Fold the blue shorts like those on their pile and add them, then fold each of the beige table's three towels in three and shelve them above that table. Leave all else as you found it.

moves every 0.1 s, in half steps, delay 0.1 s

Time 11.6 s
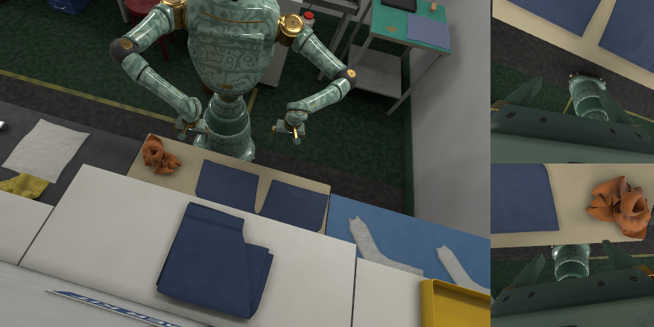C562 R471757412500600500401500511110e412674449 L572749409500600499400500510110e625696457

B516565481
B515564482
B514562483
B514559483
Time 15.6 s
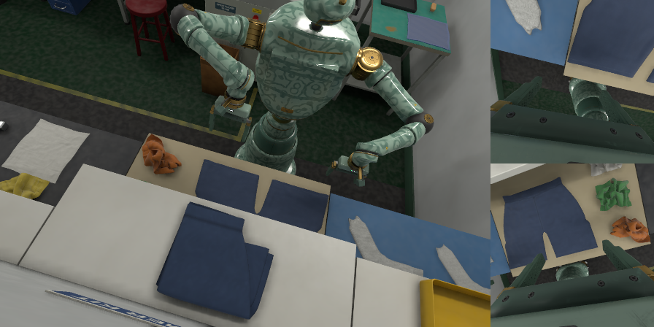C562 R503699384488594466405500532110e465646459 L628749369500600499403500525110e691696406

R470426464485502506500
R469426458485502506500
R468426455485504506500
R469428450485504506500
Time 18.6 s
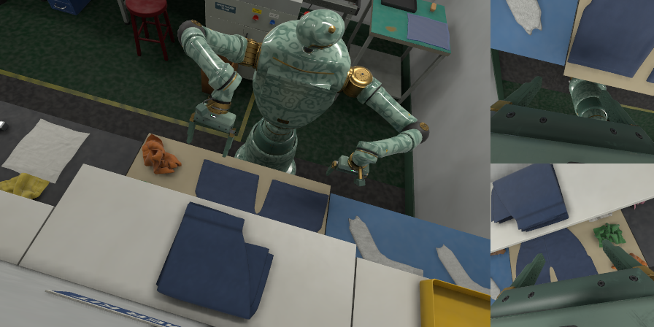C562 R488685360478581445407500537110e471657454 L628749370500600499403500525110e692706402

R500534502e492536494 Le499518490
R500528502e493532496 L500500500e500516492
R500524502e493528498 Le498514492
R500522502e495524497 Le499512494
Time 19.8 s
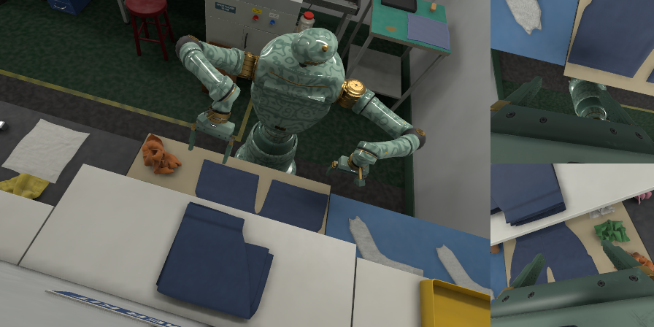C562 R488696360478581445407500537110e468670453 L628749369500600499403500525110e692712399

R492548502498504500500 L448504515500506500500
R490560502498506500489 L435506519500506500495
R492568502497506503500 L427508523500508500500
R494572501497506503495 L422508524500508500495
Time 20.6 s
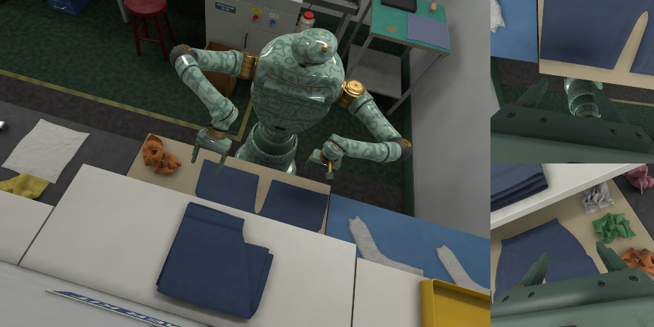C562 R485721361472579445410500544088e461680452 L601752377501600500406501535088e671712384

R499560502498506500500 L422510524500510502500
R498556500498506500495 L423510524500508500495
R498554500497506503500 L423512524498508500500e424510484
R498550500497508503496 L424512526499510502496e423516489
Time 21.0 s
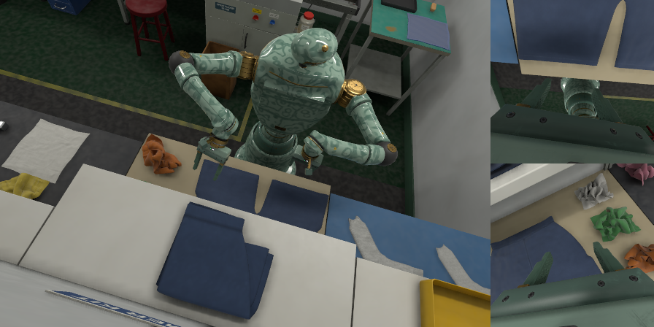C562 R485735361469577445413500549078e460685450 L584754382501600500409501541078e655711379

R501550498498508500500 L426512527500510502500e426514494
R502548493498508500497 L427512531500510502496e425510498
R499546490497506503500 L429512537500512502500e428510502
R499544488497506503496 L430514541500512500496e425512505
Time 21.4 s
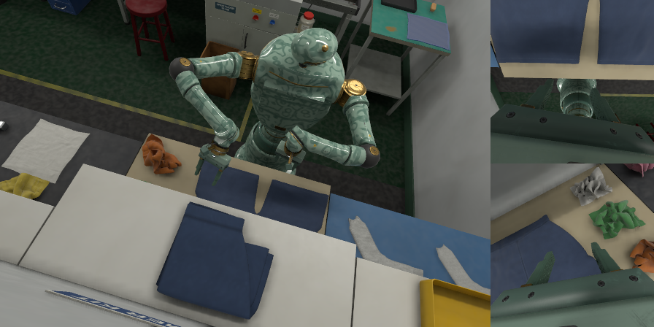C562 R484745360465576445416500554071e460689446 L567757388501600500412500547070e638714378

R502542485496508501500 L432514542500510500500e426510509
R503542481498508500496 L433514546499510502496e429512512
R505540478499508502500 L434514550499510502500e430512518
R504538476497506503496 L435514554500510502496e429512522
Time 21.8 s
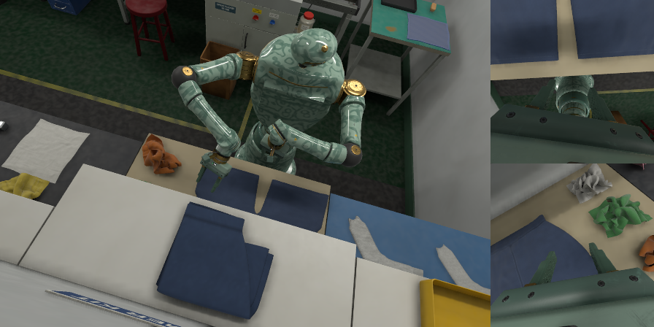C562 R484755356461574446419500558063e463694440 L552760397501600500416500554062e622716379

R506536474496506501500 L436514558500510502500e430512524
R505536472496508501496 L439516559500512500496e431514528
R507532469496508501500 L439516559500512500500e430512534
R509528469499506502497 L441514560499510502497e435512537
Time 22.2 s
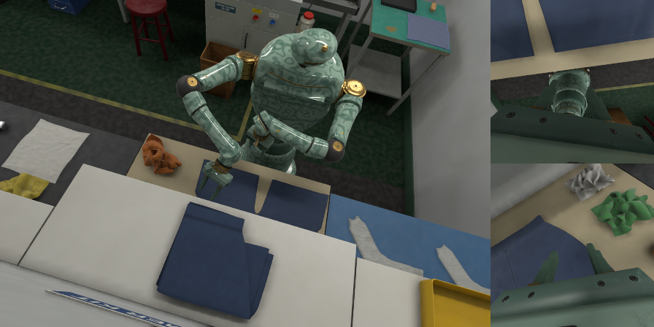C562 R485764350457573447422500563055e467698433 L539764409501600500421500561054e606718385

R507524471499506502500 L446514557499508502500e443514535
R506520474498506500500 L455512551500508502500
R505514480498504500500 L466510538500506502500
R505508486498502500500 L478506526500504502500
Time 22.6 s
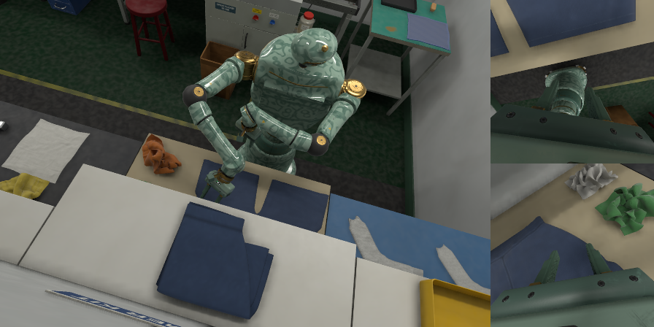C562 R487769344453571448426500567052e473703427 L527767420501600500425500566051e593720393

L489502515
L497500505500502500500
L500500500
hold
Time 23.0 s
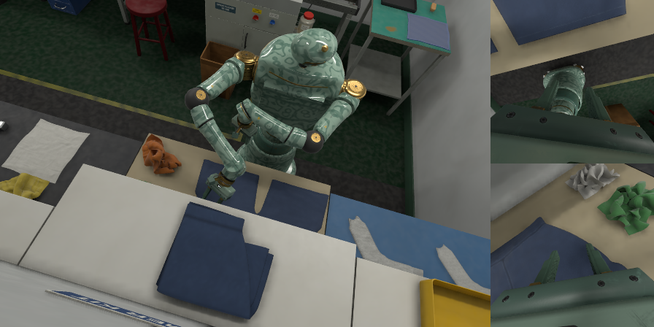C562 R487771342452571448426500568052e475704425 L524768424500600500426500568051e590721395

hold
hold
R502498501
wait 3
B500498502
B501492507
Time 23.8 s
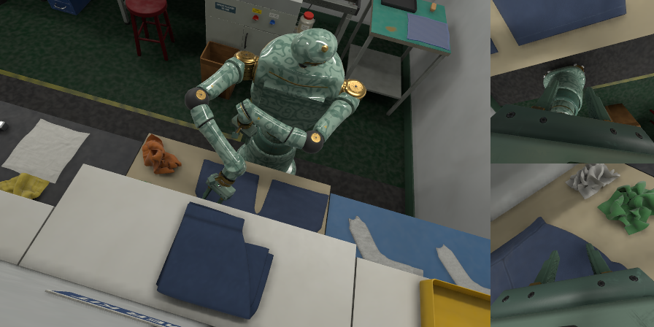C562 R487770342452571448426500567052e475704425 L524768424500600500426500568051e590721395

B501483515
B502474523
B503466530
R498498500 B504458536
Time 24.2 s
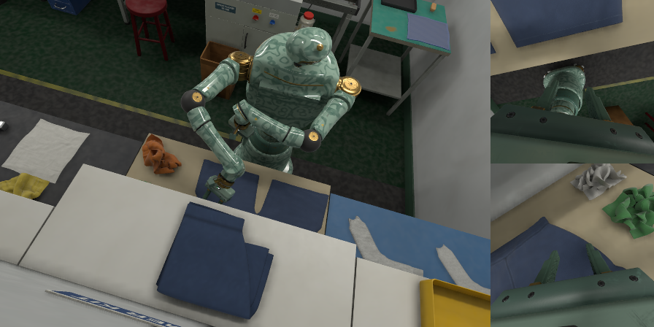C562 R487770339455571446423500564052e471704422 L519768422500600500423500564051e587721397

B505452541
B505447546
B506444549
B506442551
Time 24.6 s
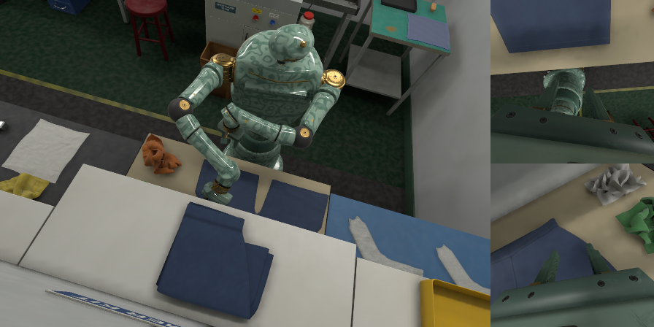C562 R486770329464571440414500552052e458704408 L506768416500600500415500552051e576721401

B507441551
B506442551
B506444549
B506447546
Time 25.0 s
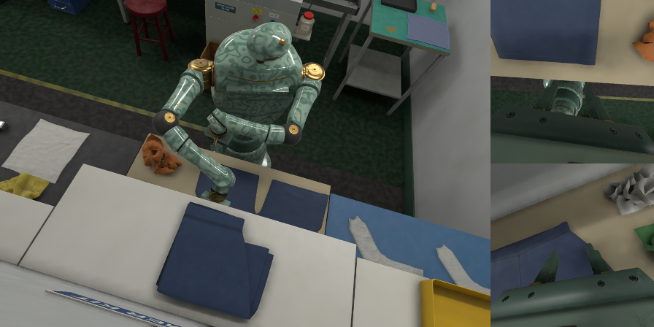C562 R487770320472571435408500540052e450704396 L495768409500600500408500540051e568721403

B505452542
B504459536
B503466530
B502474523
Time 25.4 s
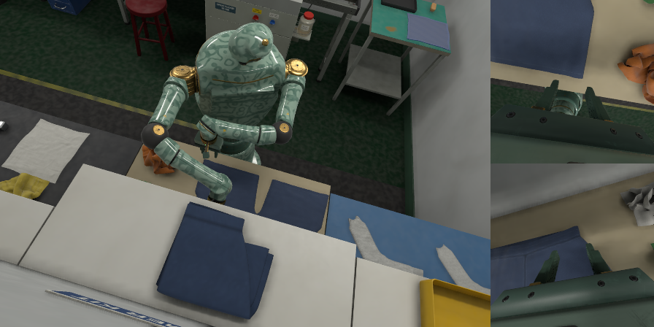C562 R489770312480571432404500528052e442704383 L486768401500600500404500529051e559721404

B501482516
B501491508
hold
hold
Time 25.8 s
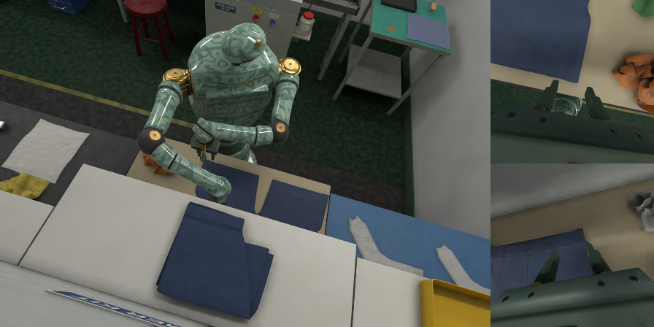C562 R490770309483571432403500524052e440704377 L483768398500600500403500525051e555721405

hold
hold
hold
hold
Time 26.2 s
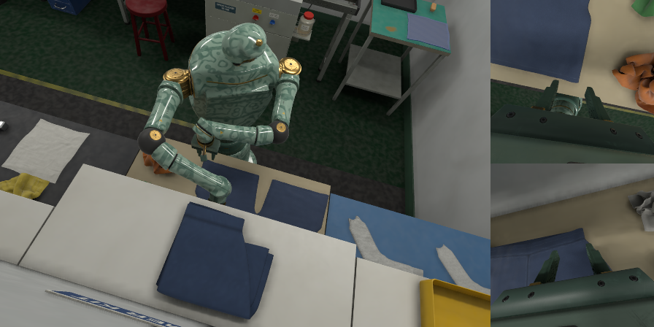C562 R490770309483571432403500525052e440704377 L484768399500600500403500525051e555721405

R496502491 L499504502
R488508478 L497512503
R481514468500502500500 L494522501
R480520462 L494528501500502500500
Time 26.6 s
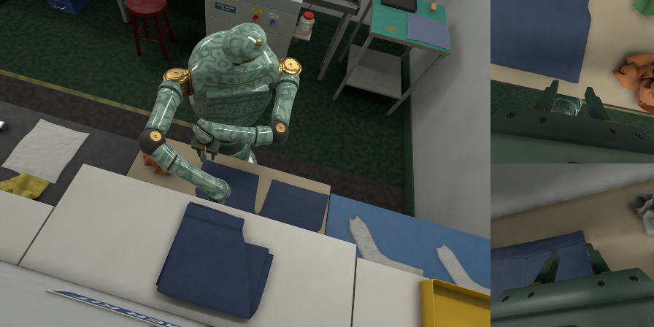C562 R489772306482571432403500525052e440705377 L483770399500600500403500525051e555722405

R479524460 L494534501
R479528460 L495538503
R482530463498502500500 L495542503498502500500
R488534468 L497542503
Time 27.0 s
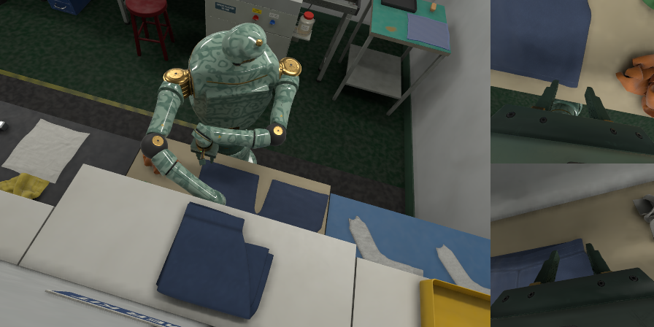C562 R484777297482571432403500526052e441710376 L482778399500600500403500526051e554727406

R491536473 L499546502e498540509
R492538477 L500548500e499544511
R493536481 L500548500
R497534486 L500542502
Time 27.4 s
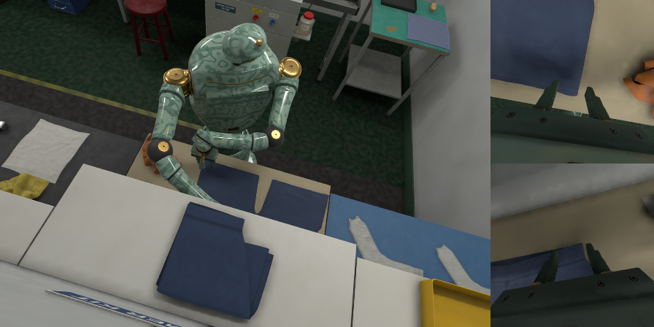C562 R482786291481571432404499527052e445717375 L482788399500600500404500526051e554735407

R500526492 L499534502
R499518496 L500522500
L500512502
R500502500
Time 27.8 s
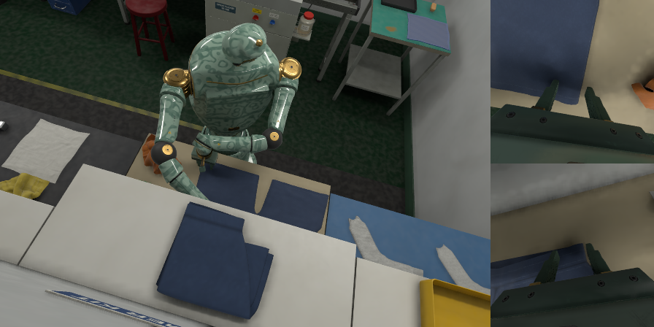C562 R481791289481571432404500526052e447722375 L482794399500600500404500526051e553740409

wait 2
R500498502
hold
L500500500
L500504500
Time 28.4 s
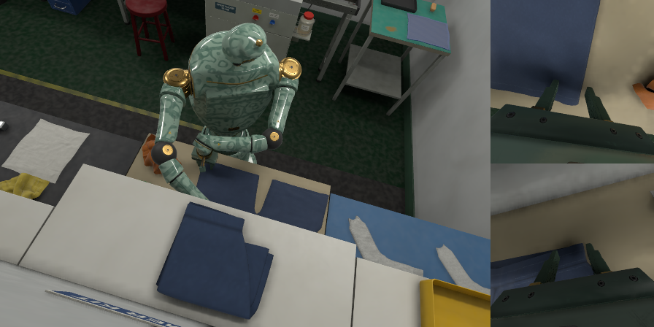C562 R482791289481570432404500526052e447722376 L482795399500600500404500526051e554740409

L499504502
L499504502
L500504502
L500504502
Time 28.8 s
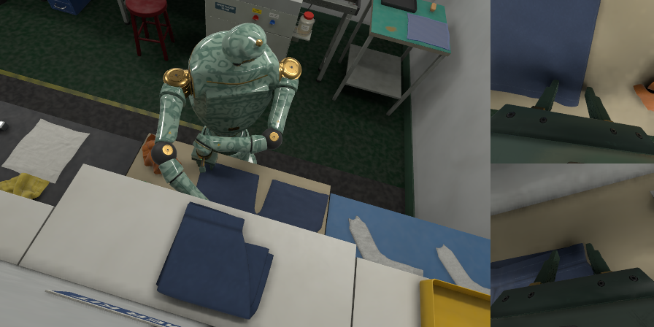C562 R482791289481570432404500526052e447722376 L482796399500600500404500526051e553741409

L500504500
L500506500
L500506502
hold
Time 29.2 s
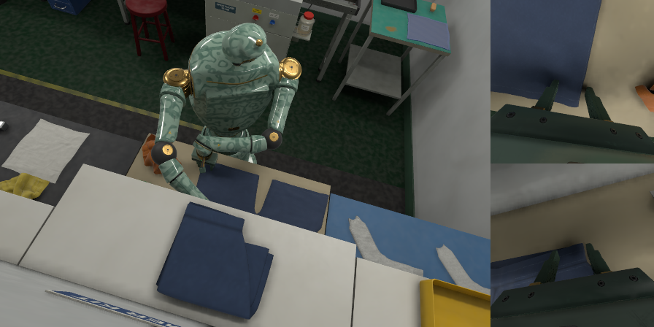C562 R482791289481570432404500526052e447722376 L482797399500600500404500526051e553741410

L500506500
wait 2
L500504500500500502491
L502504500
L504504499500500502482
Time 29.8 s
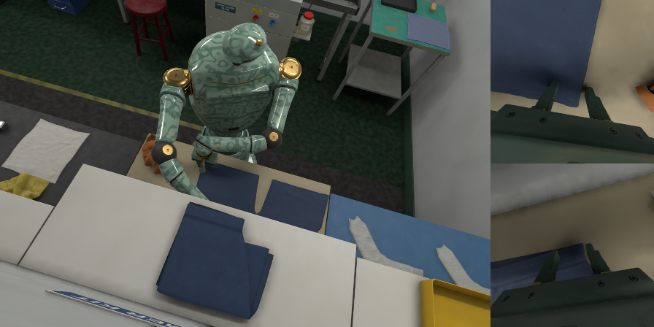C562 R482791289481570432404500526052e447722376 L482797399501600499404501526043e553741410

L504502501
L502502501500500502490
L504504501
L506504500502500500490
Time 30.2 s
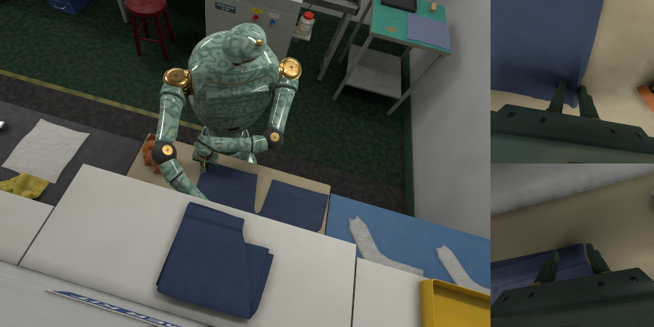C562 R482791289481570432404500526052e447722376 L483797399500600499404500527024e554741409

L506504499502500500490
L506504499500500500493
L508504498
L506504499500500500495
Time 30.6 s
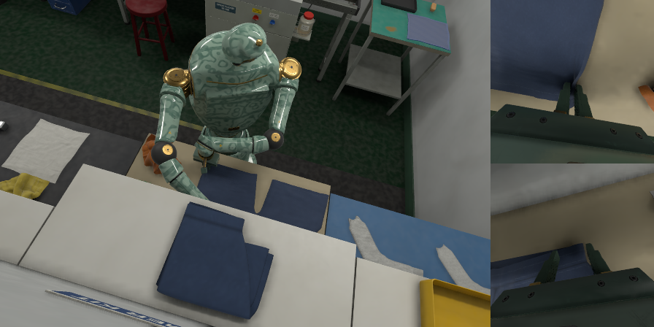C562 R482791289481570432404500526052e447722376 L484797399500600500404500527010e555741409

L508504498500500500495
hold
hold
hold
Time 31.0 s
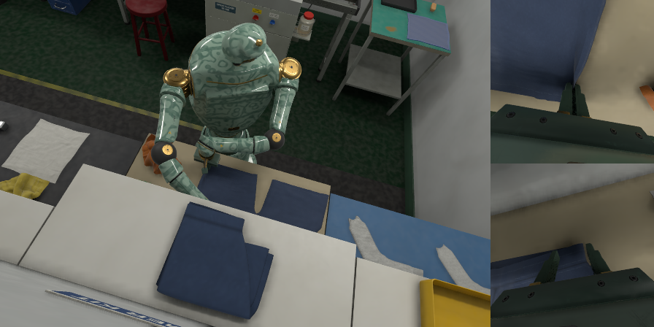C562 R482791289481570432404500526052e447722376 L484797398499600500404499527003e556742409

hold
R500500500
R500502500
R500504502
R500504502
R500506502
hold
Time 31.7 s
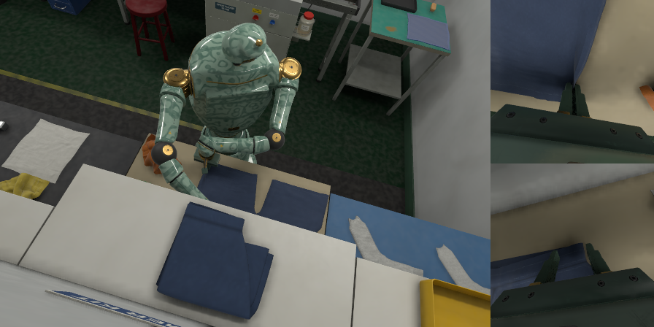C562 R481792290481570432404500526052e448723376 L484797398499600500404499527003e556742409

R502504500
R500504500
R500504500
R500504500
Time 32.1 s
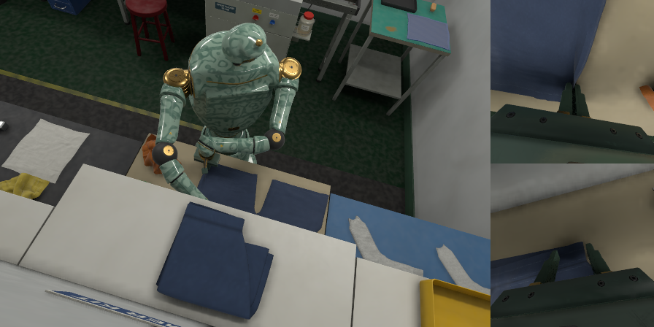C562 R482793290481570432404500526052e448724376 L484797398499600500404499527003e556742409

R500504500
R500504502
hold
hold
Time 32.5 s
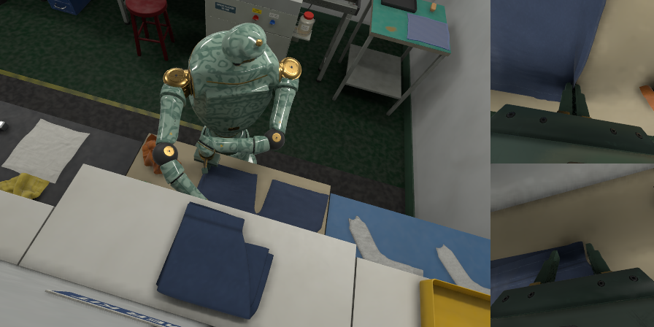C562 R481794289481570432404500526052e448725376 L484797398499600500404499527003e556742409

R500500500
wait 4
R500502500
R500504500
R502506501
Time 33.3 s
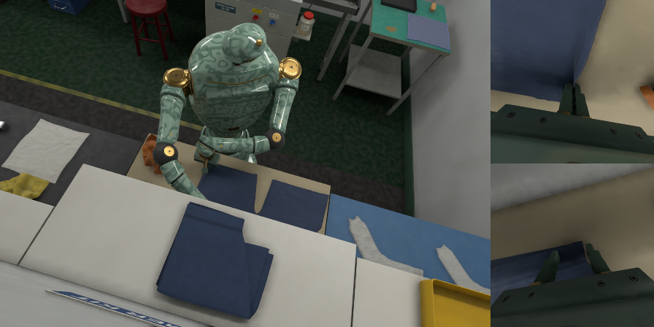C562 R481795289481570432404500526052e448725376 L484797398499600500404499527003e556742409

R500506502
R500506500
hold
hold
R500504502502500500490
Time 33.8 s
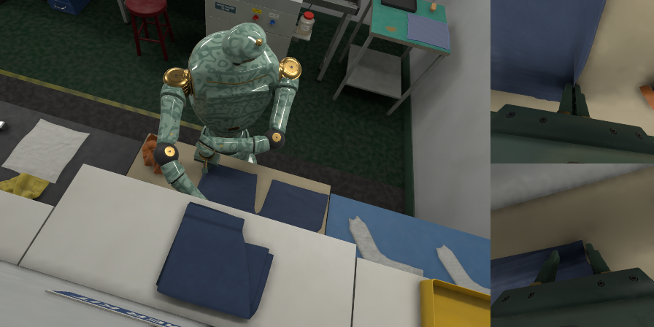C562 R482796289481570431404500526051e449726376 L484797398499600500404500527003e556742409

R502504501
R502504500500500500491
R504504499
R502506500500500502490
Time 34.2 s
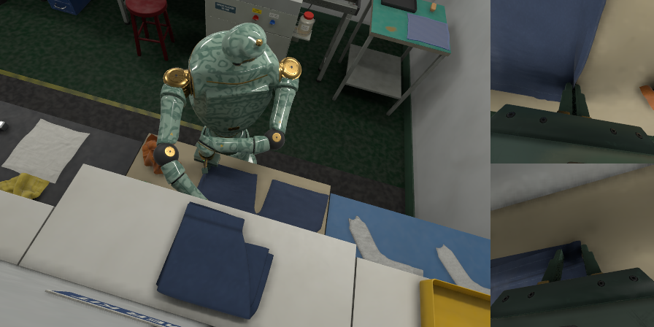C562 R482796289482570431404501526034e449726376 L484797398499600500404499527003e556742409

R504504499
R502504500502502501490
R504506499502500500490
R504504499500500500493
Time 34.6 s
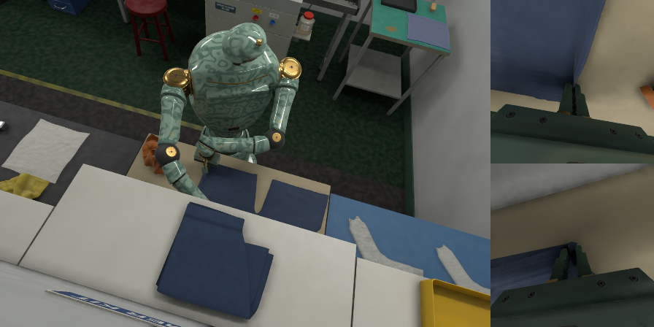C562 R483796289481570431404500527015e450726376 L484797398499600500404500527003e556742409

R504504499
R506506499
R506506499
R506506499
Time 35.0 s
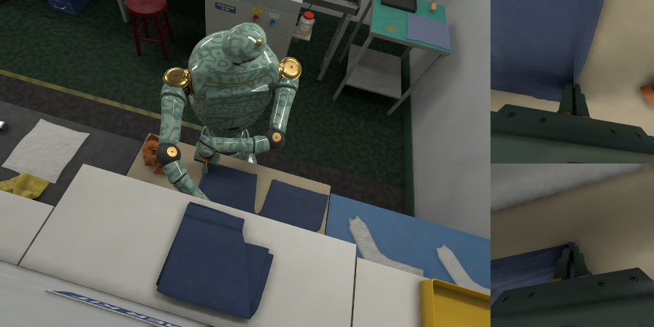C562 R484795289481570431404500527008e451726376 L484797398500600500404500527003e556742409

R503504497502500500495
hold
hold
hold
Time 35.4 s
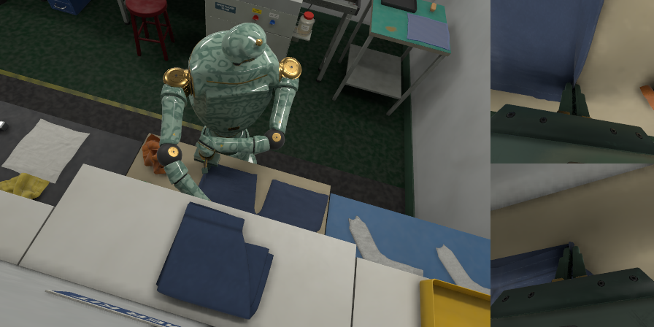C562 R484795289481571432404500527004e452726376 L484797398500600500404500527003e556742409

hold
R504498499 L506492499
R508490498498498500500 L510480498
R510480498496500501500 L514466498
R511470501496500501500 L518454497
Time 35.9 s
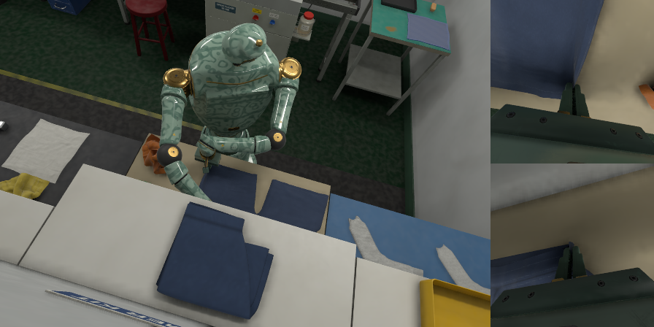C562 R485794289481570431404500526004e452726376 L486794398500600500404500527003e557740408

R511468501494500501500 L520446497
R513470501 L522446496502498500500
R513474501497500503500 L526448495
R513476501495500503500 L526448495e525470492
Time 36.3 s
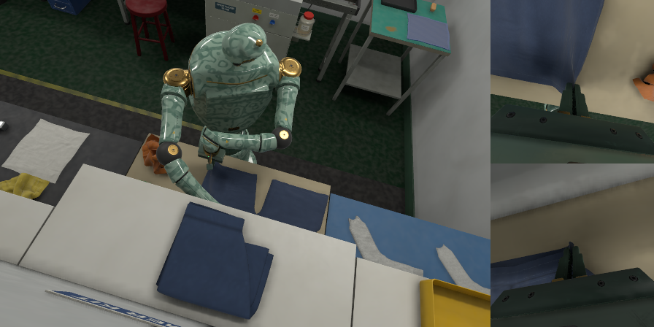C562 R488788289480568429404500527004e452722375 L490783397500600500404500526003e562732405

R513478501494500501500 L528450495502500501500
R513480501496500501500 L531452494503500503500
R513480501496500501500 L535454493501500504500
R513480501496500501500 L535454493501500504500
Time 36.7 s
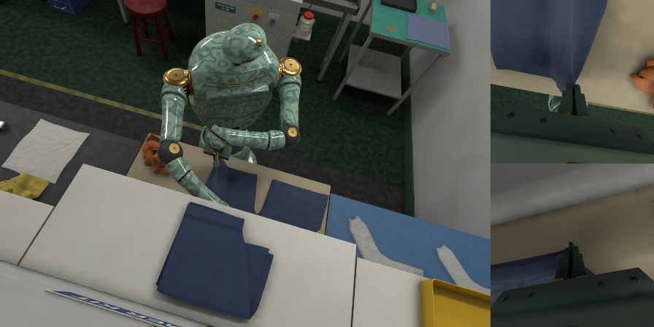C562 R491783289479565427404500527004e454719375 L497771395497600501404497526003e570724403

R511482501496500501500 L537456493
R511486501496500501500 L539456492503500503500
R513486501496500501500 L543458491
R513486503496500501500 L545460491501500504500e545482505
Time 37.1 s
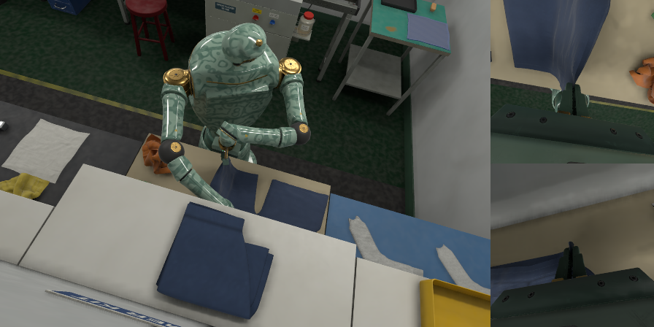C562 R493780289479563425404500527004e455718375 L505763394495600502404494526003e577720403

R511490501496500501500 L542464493501500504500e543488506
R509492502496500501500 L538470494
R506496500 L530478494500500502500
R504496501498500500500 L520484497
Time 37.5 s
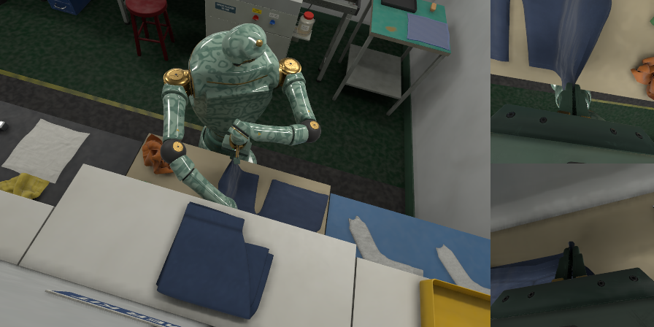C562 R495778289479561424404500527004e457717375 L514756392493600502404492526003e586716405

L510492499
hold
hold
hold
hold
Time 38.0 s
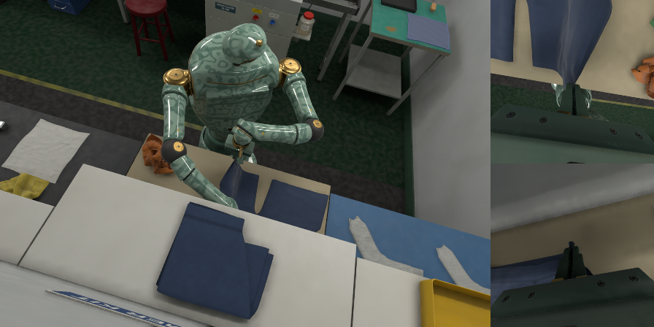C562 R496778289479560423404500527004e457717375 L516754391492600502404492526003e589715405

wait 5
B501502500
B503505500
B506509500
B509514500
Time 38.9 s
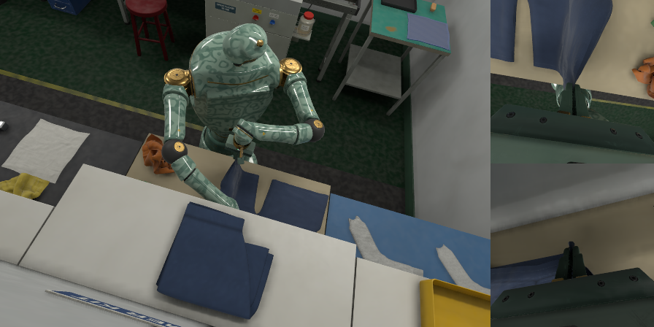C562 R497778289479560423404500527004e458717375 L517754391492600502404492526003e590715405

B512518500
B514522501
B516525501
B517528500
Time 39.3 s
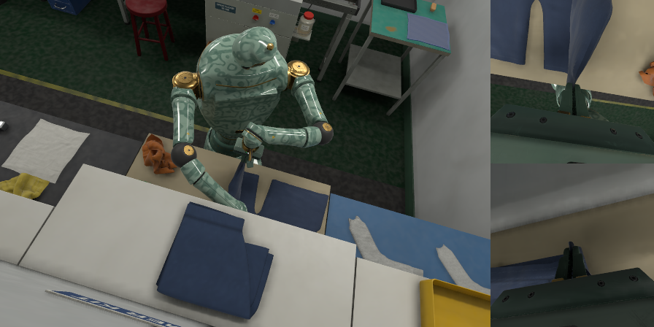C562 R507778285479560423404500527004e466717372 L526754388492600502404492526003e598715402

B519530500
B520531501
B521532501
B521533501
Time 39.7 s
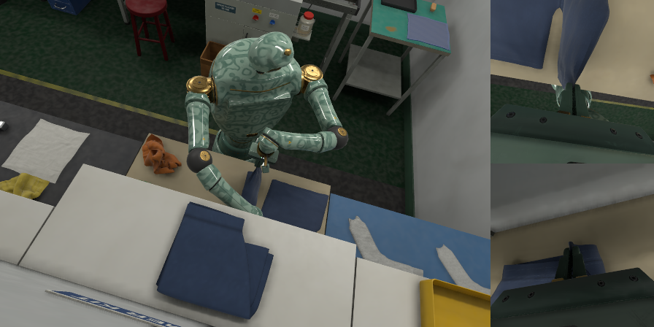C562 R522778280479560423404500526004e481717367 L541754383492600502404492526003e613715397

B521534501
B521533501
B520531500
B519529500
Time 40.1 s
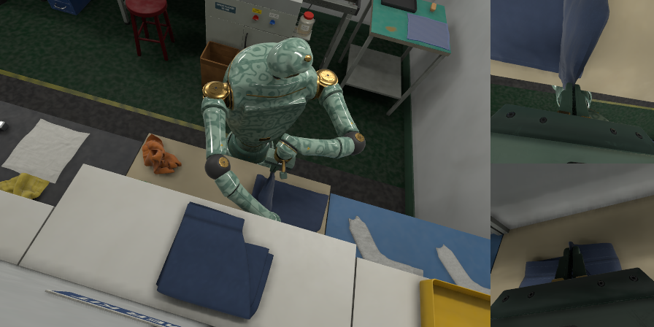C562 R538778275479560423403500526004e497717361 L557754377492600502404492526003e629715392

B517527501
B515524501
B513521500
B511518500
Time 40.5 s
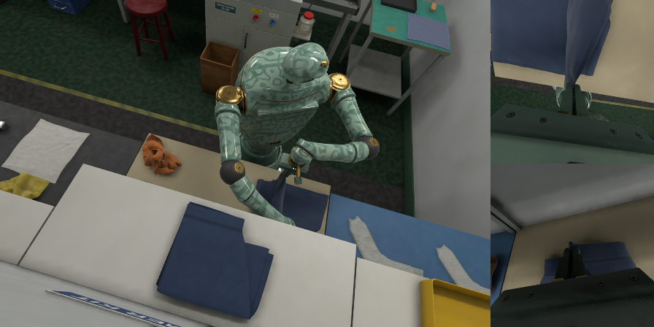C562 R551778271479560423403500526004e510717357 L570754373492600502404492526003e642715388

B509513500
B506509500
B503505500
hold
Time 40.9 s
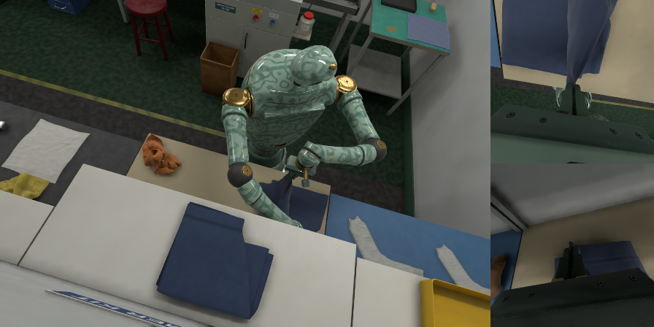C562 R557779268479560423403500526004e517717354 L576754371492600502404492526003e649715385

hold
hold
hold
hold
hold
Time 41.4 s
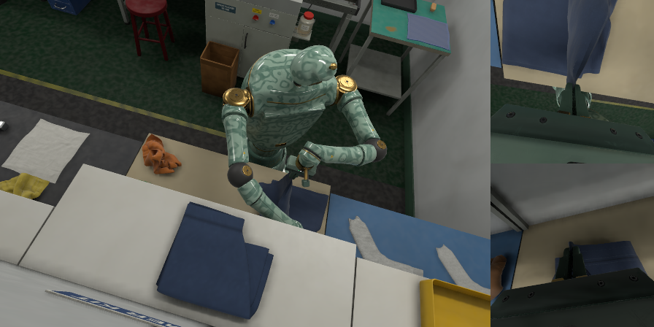C562 R557778268479560423403500526004e518717354 L576754371492600502404492526003e649715385

R500498502 L510500499500500502500
R502500501500500502500 L524504496501500504500
R504500501502500501500 L537508493501500506500
R504502501502500501500 L546512492501500506500
